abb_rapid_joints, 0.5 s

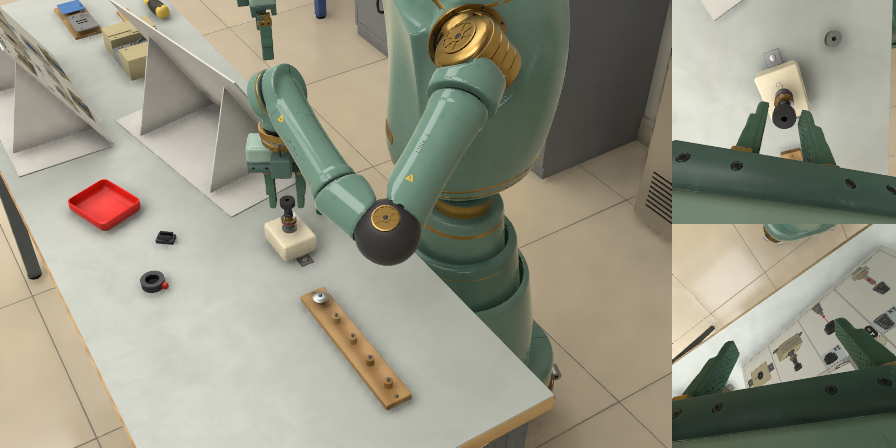R joints 121 48 -104 131 -107 100 -130, 361 -177 189, 0 0 -100, 0 100 0, 110. L joints 60 50 -54 131 128 -139 -157, 372 212 100, 0 -1 -100, -98 19 0, 35. Torso joints 314. Base. Camera 450 1377 1032, -10 -75 -65, -99 16 -3
T_ROB_R: MoveAbsJ [121.0,48.1,-103.6,131.0,-106.7,99.9,-130.5], vmax, fine, tool0;
T_ROB_R: g_MoveTo 110.0;
T_ROB_L: MoveAbsJ [60.3,49.7,-53.9,130.6,128.5,-138.8,-157.1], vmax, fine, tool0;
T_ROB_L: g_MoveTo 35.0;
Set_torso [313.7];
Set_base [0.0,0.0,0.0];

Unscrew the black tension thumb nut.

T_ROB_L: MoveAbsJ [60.8,49.7,-54.4,130.6,128.6,-138.9,-156.4], vmax, fine, tool0;
T_ROB_L: g_MoveTo 0.0;
Set_base [-0.1,0.0,0.0];
